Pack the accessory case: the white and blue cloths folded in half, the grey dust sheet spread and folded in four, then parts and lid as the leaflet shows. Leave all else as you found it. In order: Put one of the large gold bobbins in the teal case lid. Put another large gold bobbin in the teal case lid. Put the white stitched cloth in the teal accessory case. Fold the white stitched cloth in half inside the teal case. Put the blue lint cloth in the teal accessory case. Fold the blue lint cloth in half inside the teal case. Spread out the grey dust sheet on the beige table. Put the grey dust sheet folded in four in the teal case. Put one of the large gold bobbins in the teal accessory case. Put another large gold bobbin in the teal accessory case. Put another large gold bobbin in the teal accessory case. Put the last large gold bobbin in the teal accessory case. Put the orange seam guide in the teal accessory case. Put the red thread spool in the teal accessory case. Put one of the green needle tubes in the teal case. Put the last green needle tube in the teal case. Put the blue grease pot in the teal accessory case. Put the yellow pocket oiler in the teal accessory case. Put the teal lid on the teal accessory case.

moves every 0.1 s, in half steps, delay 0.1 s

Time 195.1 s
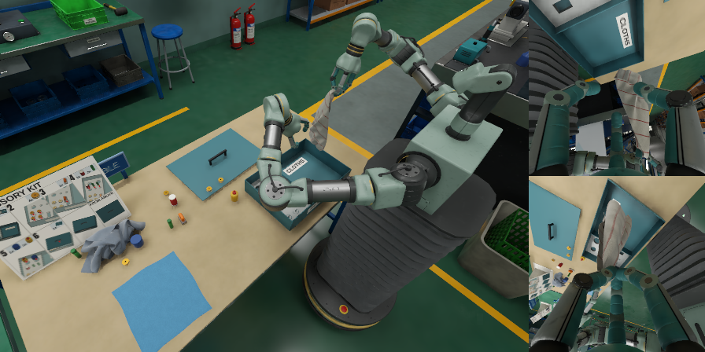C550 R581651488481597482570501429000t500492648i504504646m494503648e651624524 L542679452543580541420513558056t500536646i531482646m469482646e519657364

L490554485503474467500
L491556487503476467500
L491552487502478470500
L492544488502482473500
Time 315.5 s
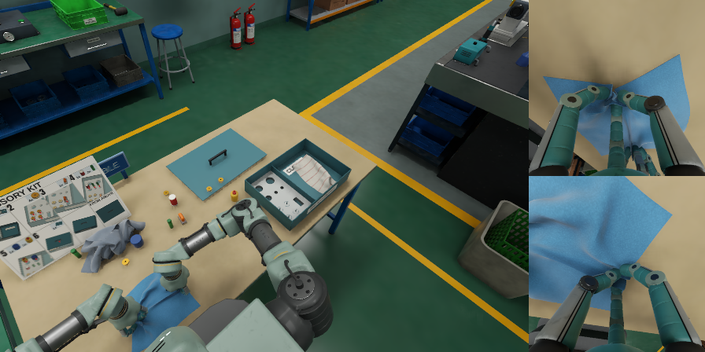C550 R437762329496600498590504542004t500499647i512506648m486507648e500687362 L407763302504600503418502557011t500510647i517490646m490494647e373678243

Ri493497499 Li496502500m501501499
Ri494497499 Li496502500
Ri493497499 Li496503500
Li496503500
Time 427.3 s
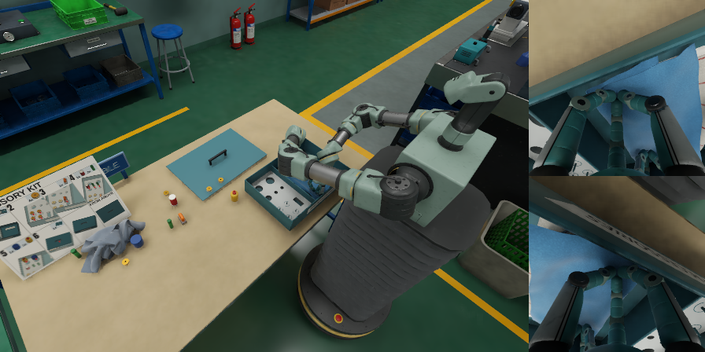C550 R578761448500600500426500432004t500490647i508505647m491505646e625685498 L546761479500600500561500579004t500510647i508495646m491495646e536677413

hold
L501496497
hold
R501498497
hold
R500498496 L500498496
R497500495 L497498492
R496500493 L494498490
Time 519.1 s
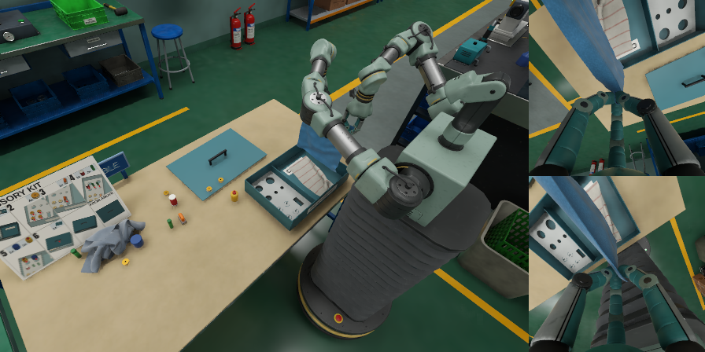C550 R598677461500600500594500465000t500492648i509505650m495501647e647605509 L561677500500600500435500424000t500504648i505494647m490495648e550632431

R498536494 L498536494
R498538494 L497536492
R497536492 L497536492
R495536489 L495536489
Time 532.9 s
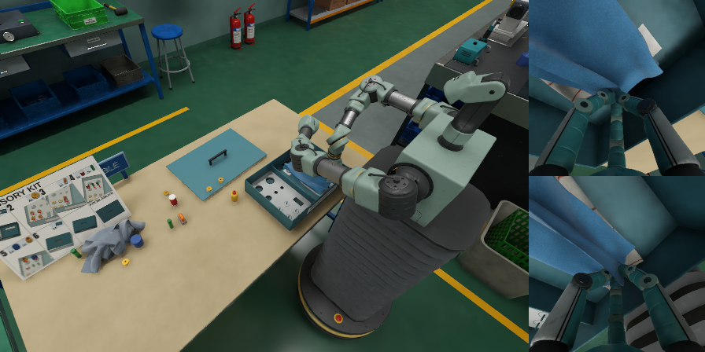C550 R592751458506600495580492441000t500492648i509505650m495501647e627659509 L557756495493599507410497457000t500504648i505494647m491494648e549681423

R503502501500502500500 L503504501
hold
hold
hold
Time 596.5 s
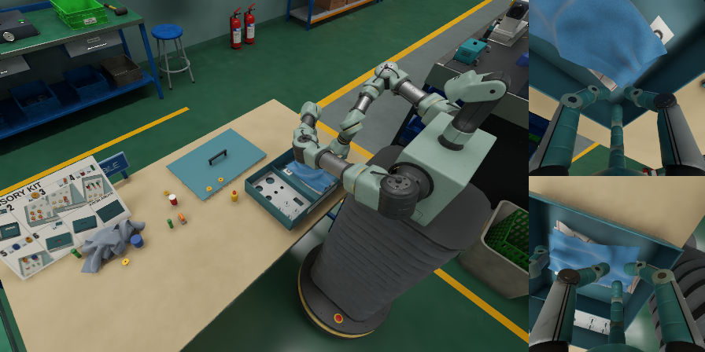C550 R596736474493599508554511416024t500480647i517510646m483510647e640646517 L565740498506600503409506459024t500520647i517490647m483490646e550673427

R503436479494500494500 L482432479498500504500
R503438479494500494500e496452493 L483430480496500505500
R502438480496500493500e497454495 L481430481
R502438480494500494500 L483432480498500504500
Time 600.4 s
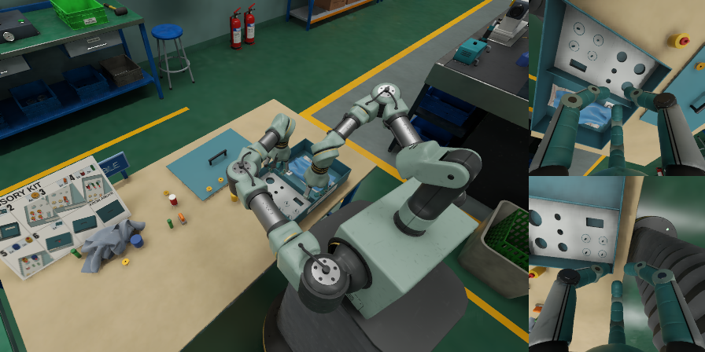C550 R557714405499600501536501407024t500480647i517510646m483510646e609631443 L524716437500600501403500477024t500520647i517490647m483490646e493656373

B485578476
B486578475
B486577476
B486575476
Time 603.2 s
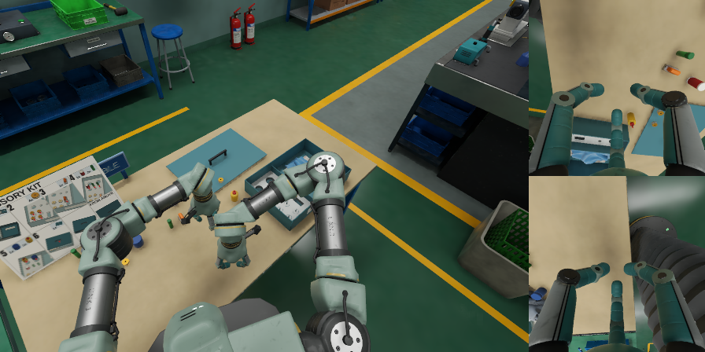C550 R488714337500600501512501401024t500480647i517510646m483510646e549631361 L461717375500600500400500505045t500531647i526485647m474485646e415656321

L403502463500522500500
L397502461500524500500
L394502461500524500500
L393502459500524500500
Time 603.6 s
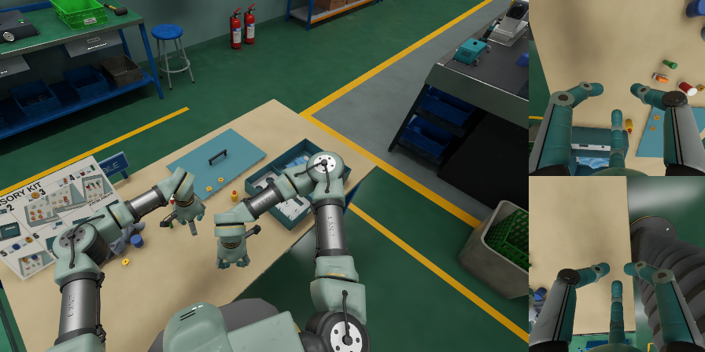C550 R488714337500600501512501401024t500480647i517510646m483510646e549631361 L446717370500600501401500516046t500531647i527485647m473485646e401656315

L393502459500524500500
L396502460500524500500
L396502460500524500500
L396502460500524500500
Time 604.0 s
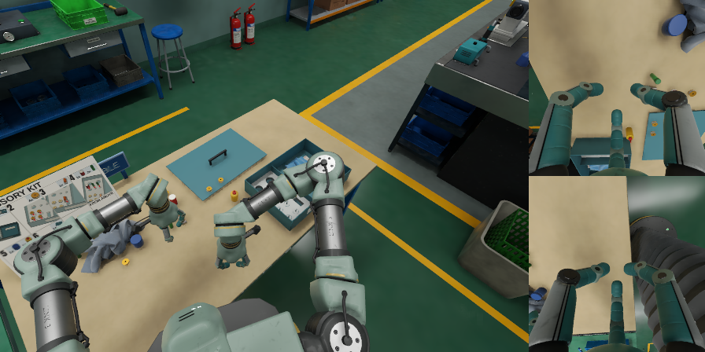C550 R488714337500600501512501401024t500480647i517510646m483510646e549631361 L428718364500600501405500530046t500531647i527485647m473485646e387655307

L396502460500524500500
L397504461500526500500
L397506466500526500500
L400510469500526500500
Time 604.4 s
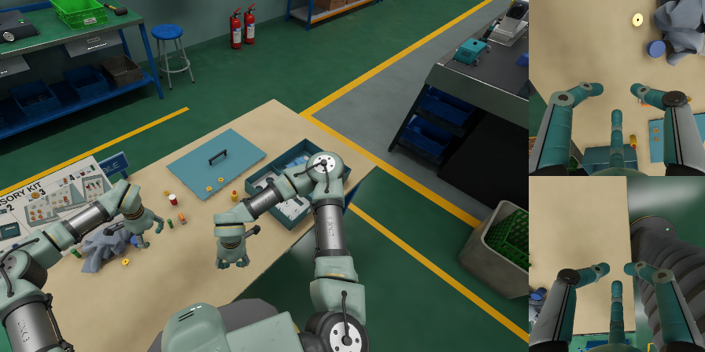C550 R488714337500600501512501401024t500480647i517510646m483510646e549631361 L411719358501600501410500544046t500531647i527485647m473485646e375653296

L403514474500524500500
L405520478500526500500
L408524483500526500500
L408526485500526500500
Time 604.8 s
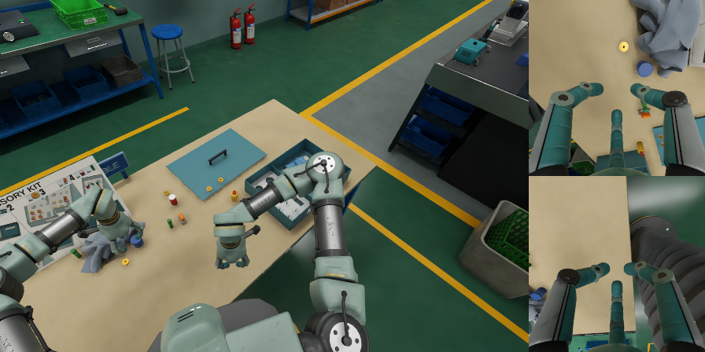C550 R488714337500600501512501401024t500480647i517510646m483510646e549631361 L394721354501600501417501556046t500531647i527485647m473485646e368653288

L409526487500526500500
L408526485500526500500
L410526486503526501500
L410526486503526501500
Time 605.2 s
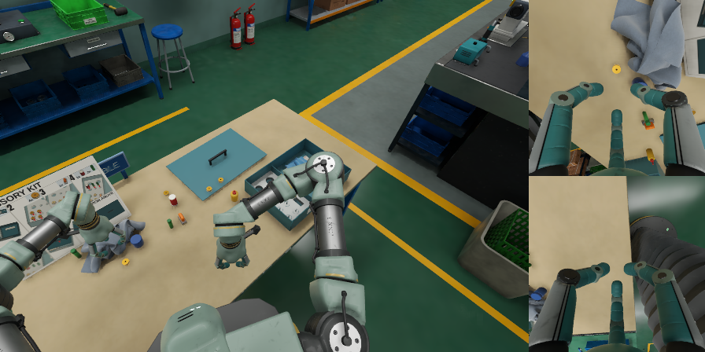C550 R487714337500600501512501401024t500480647i517510646m483510646e549631361 L378726353502600500427501569046t500531647i527485647m473485646e365654283

L410526486503526501500
L411526488500526500500
L416526487500526500500
L425528491500522500500
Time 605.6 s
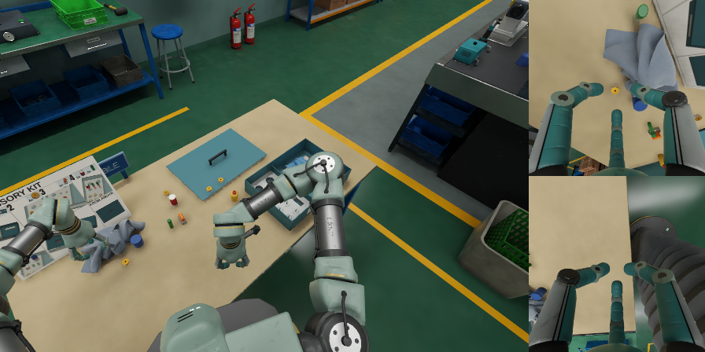C550 R487714336500600501512501401024t500480647i517510646m483510646e549631361 L362731351502600501438501579046t500531647i527485647m473485646e364656281

L442534494502518499500
L460540500
L476544503501506502500
L485544507
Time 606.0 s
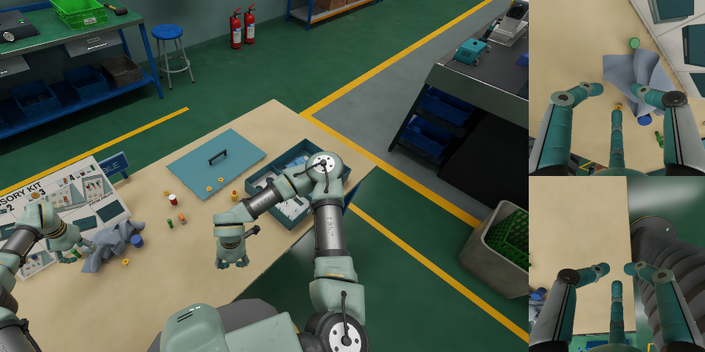C550 R487714337500600501512501401024t500480647i517510646m483510646e549631361 L351738350504600501448502585046t500531647i527485647m473485646e366660283

L494538506
L496530505
L498518501
L502508499500500500500
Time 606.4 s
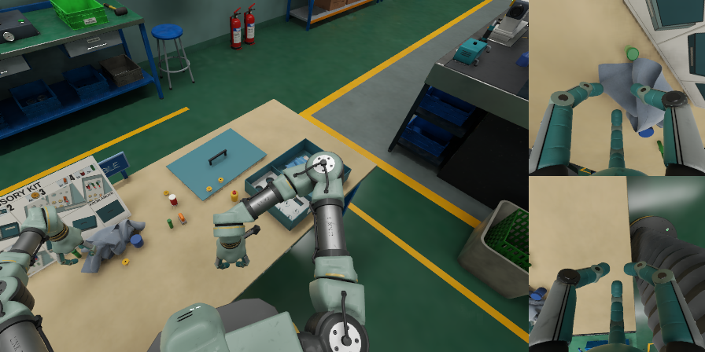C550 R487714337500600501512501401024t500480647i517510646m483510646e549631361 L348745352503600501449501586046t500531647i527485647m473485646e370665287

hold
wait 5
L505494497
hold
L505494497
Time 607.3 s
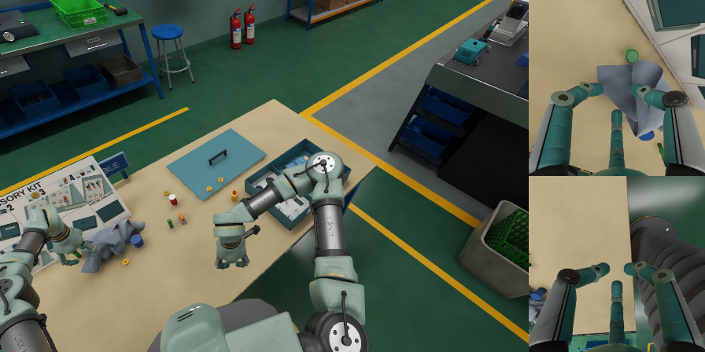C550 R487714337500600501512501401024t500480647i517510646m483510646e549631361 L348746352503600500449501586046t500531647i527485647m473485646e371666288

hold
hold
Lt500497499i496502499m503502499
L504500495t500490497i488507496m511506496
L504506495t500496499i496502499m504502499
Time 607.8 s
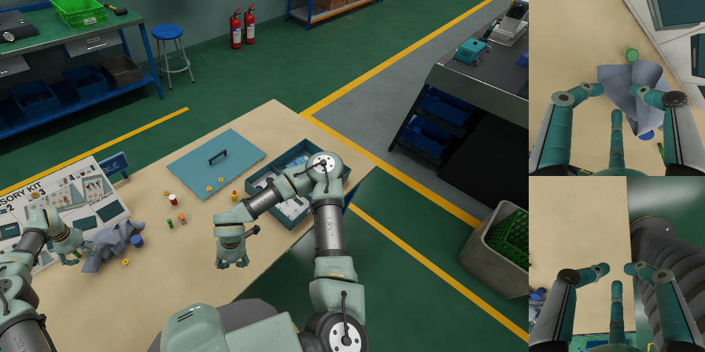C550 R487714337500600501512501401024t500480647i517510646m483510646e549631361 L348746352503600500449501586042t500529646i525486646m475486646e371666288

L503516493t500491497i489506495m511506496
L503526493t500503502i504497502m496498503
L502534492m495497503
L502538492i507496503
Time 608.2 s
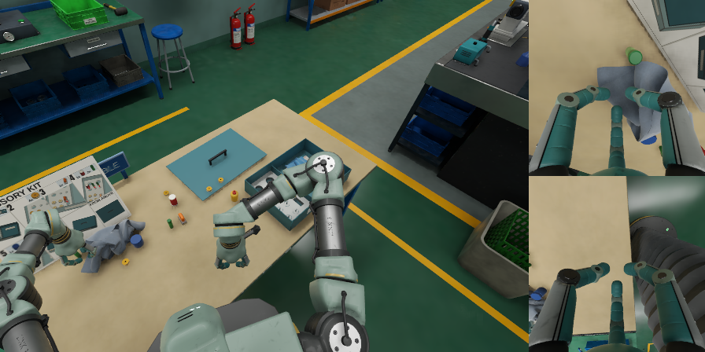C550 R487714336500600501512501401024t500480647i517510646m483510646e549631361 L348750351503600500449501586030t500524646i519489645m481489645e371667288

L502540492
L503534493t500501500
L503528493
L503520493
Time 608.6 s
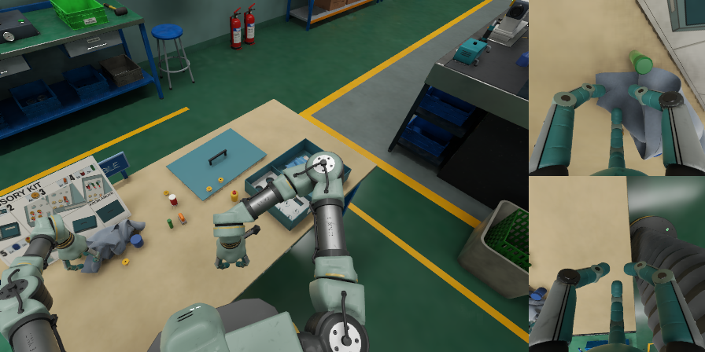C550 R487714337500600501512501401024t500480647i517510646m483510646e549631361 L348757351503600500449501586039t500528647i524486646m476486647e374672290

L504516495
L504514495
L505512497
L505510497
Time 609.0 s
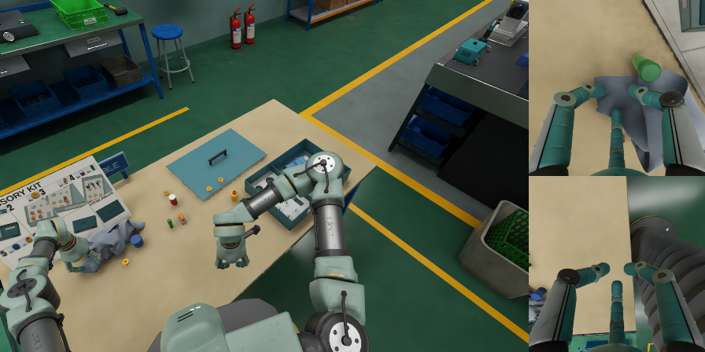C550 R487714336500600501512501401024t500480647i517510646m483510646e549631361 L347760350503600500449501586039t500528647i524486646m476486647e377675292

L505510497
L504508495
L507506496
L506502494
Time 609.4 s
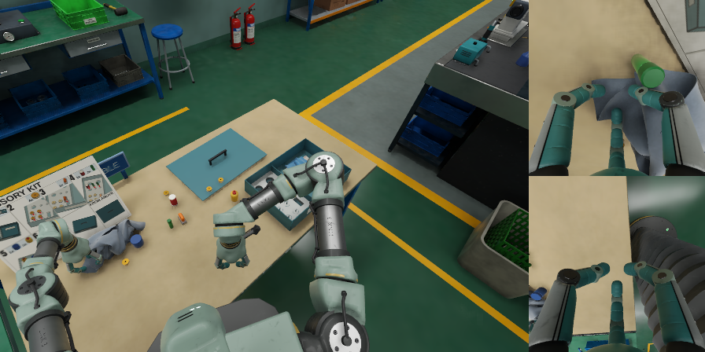C550 R488714337500600501512501401024t500480647i517510646m483510646e549631361 L347763351503600501449501586039t500527647i524486646m476486647e380677294

hold
Lt500501500m499500499
L506502494
hold
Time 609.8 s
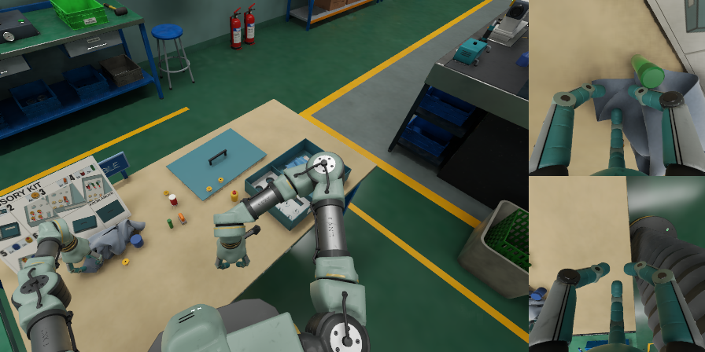C550 R488714336500600501512501401024t500480647i517510646m483510646e549631361 L347763351503600501449501586039t500527646i524486646m476486646e380677294

Lt500502501i501500501
Lm500500501
Li502500501
Lt500496501i497502501m503502501
Lm504503500
Lt500495500i496502500m505503500
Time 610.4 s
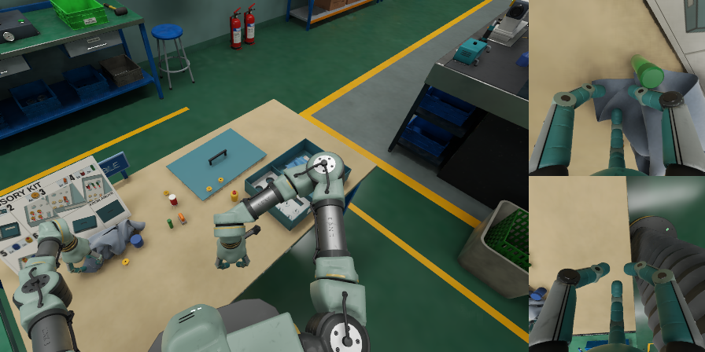C550 R488714336500600501512501401024t500480647i517510646m483510646e549631361 L347763351503600501449501586038t500526647i523486646m476486647e381677295

Lt500494500i496503500m505503500
Lt500495500i496503500m505503500
Lt500495500i496503500m505503500
Lt500495500i496502500m505503499
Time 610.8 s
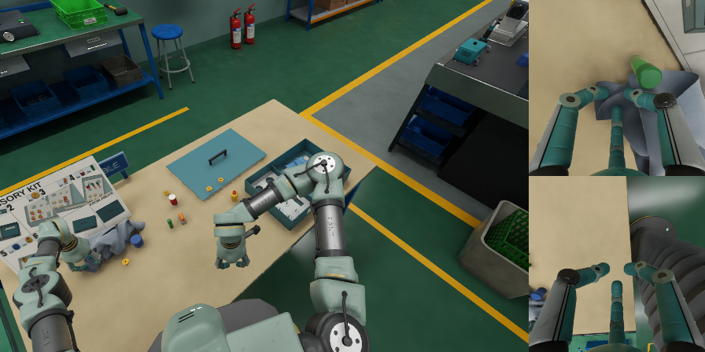C550 R488714337500600501512501401024t500480647i517510646m483510646e549631361 L347763351503600501449501586024t500519647i518490646m482490647e381677295

Lt500495500i496502500m505503499
Lt500495500i496502500m505503500
Lt500496500i497502500
Lt500496500i497502500m504503500
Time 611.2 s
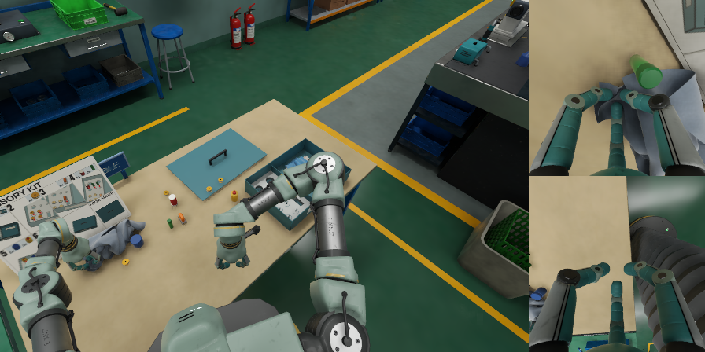C550 R488714337500600501512501401024t500480647i517510646m483510646e549631361 L347763351503600501449501586013t500513646i513492646m487493647e381677295

Lt500496500i496502500m505503499
Lt500496500i496502500
Lt500495500i496503500m505503500
Lt500501500i496503500
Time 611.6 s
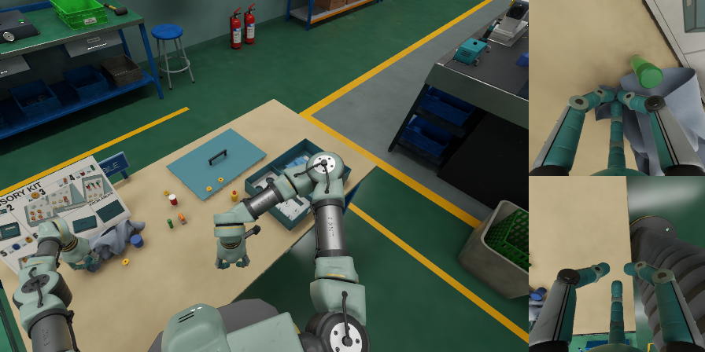C550 R488714336500600501512501401024t500480647i517510646m483510646e549631361 L347763351503600501449501586004t500509647i510494647m492495646e381677295

Li500501500m504503500
Lm506504499
Lt500499500i498501499m503501499
L505504492t500488494i484509491m514508490
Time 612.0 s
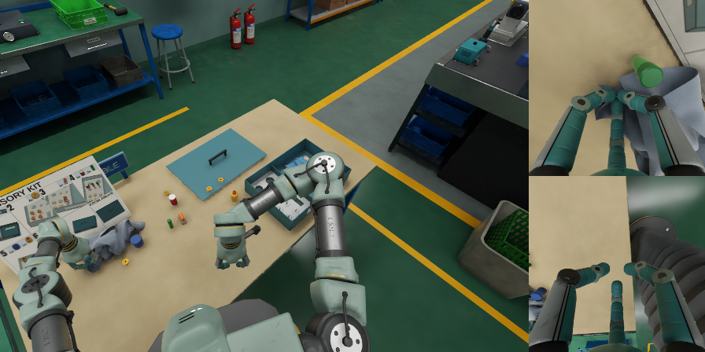C550 R488714336500600501512501401024t500480647i517510646m483510646e549631361 L348762351503600501449501586002t500510647i510495647m495497647e381677295

Lt500478487i471515479m526515478
Lt500473480i464519467m534519466
Li465519468
Lt500475482m533518467
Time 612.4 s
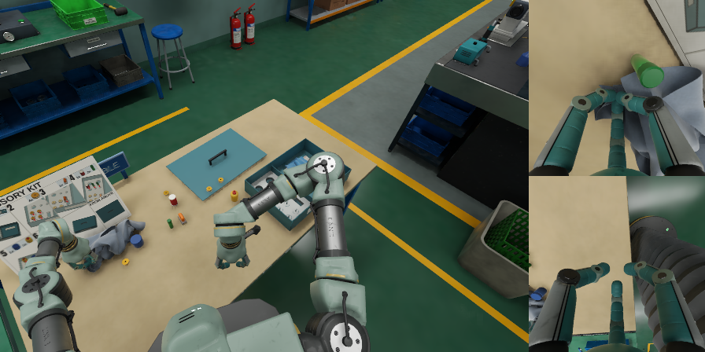C550 R488714336500600501512501401024t500480647i517510646m483510646e549631361 L347763351503600501449501586000t500506645i509496646m495498646e381677295

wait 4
L506498491
L507494493
L507486493
L508478495
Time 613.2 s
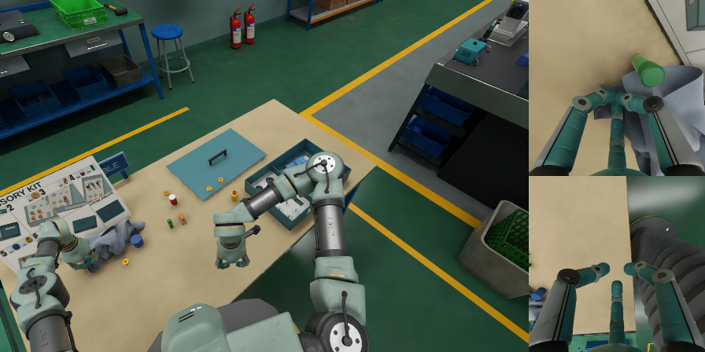C550 R488714337500600501512501401024t500480647i517510646m483510646e549631361 L348762351503600500449501586000t500506645i508496646m496498646e380677294

L510470494
L515466493
L513464491i469517470
L516462495
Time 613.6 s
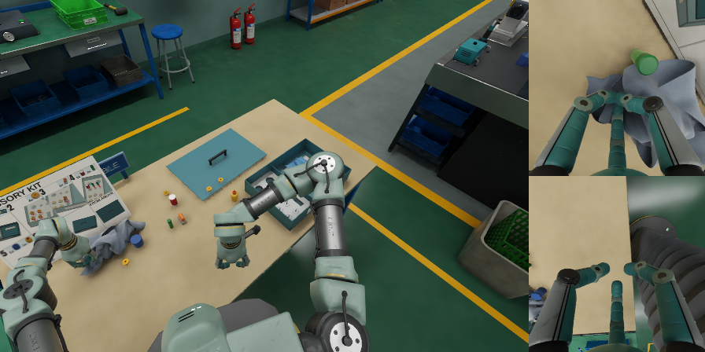C550 R488714336500600501512501401024t500480647i517510646m483510646e549631361 L349758351503600501449501586000t500505644i505497645m494497647e375674291

L517460496
L514458496i470519471
L515462498
L511470495
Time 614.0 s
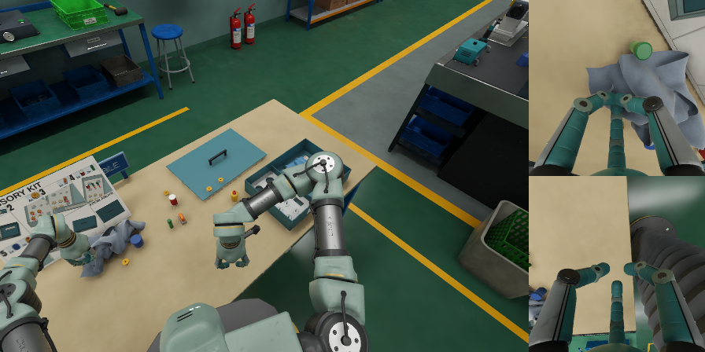C550 R487714337500600501512501401024t500480647i517510646m483510646e549631361 L351753350503600501449501586000t500504644i504495645m495497647e371669287

L510480496
L507488496
hold
Lt500483488i475516478m529516474
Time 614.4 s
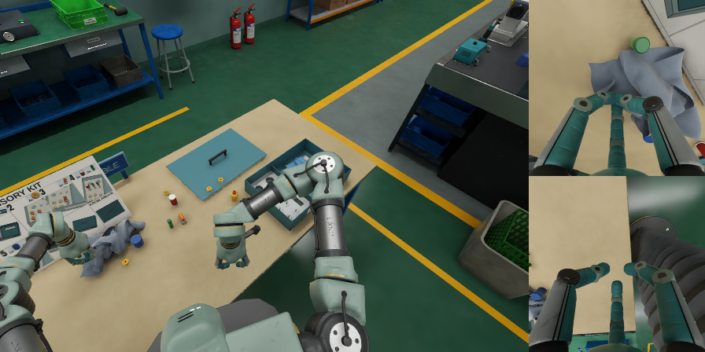C550 R487714336500600501512501401024t500480647i517510646m483510646e549631361 L352750350503600501449501586000t500504644i504496645m494497647e369667285

Lt500489493i482511486m522512483
Lt500495496i489507492m515507490
Lt500501500i497502498m506502496
Lt500503501i499500500m504500498
Lt500505501i502498500m501499499
Lt500516502i512492502m490492501
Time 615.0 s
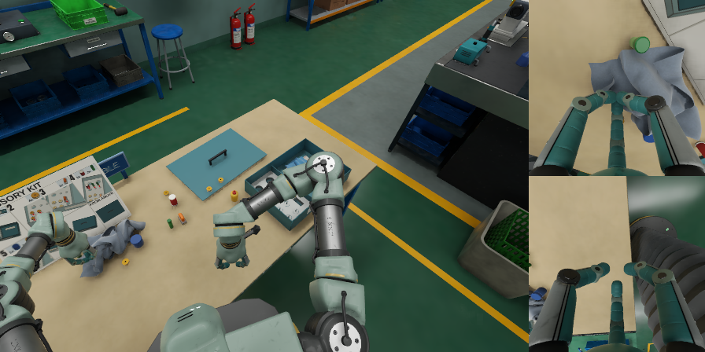C550 R487714336500600501512501401024t500480647i517510646m483510646e549631361 L352750350503600500449501586000t500508645i507495646m493496647e369667285

Lt500526502i524486502m476484501
Lt500528501i525485501m473484500
Lt500518499i518490499m481489499
Lt500507499i509496499m491495499
